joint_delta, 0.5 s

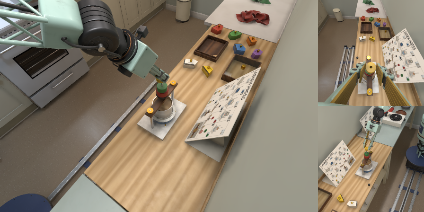R joints -30 47 70 20 32 147, 965 621 1145, 36 42 -83, 76 -65 0, 41. Torso joints 161. Base. Camera 1001 149 1626, -5 56 -83, 100 5 -3

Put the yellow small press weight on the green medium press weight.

R500500505521482481491 B500500500
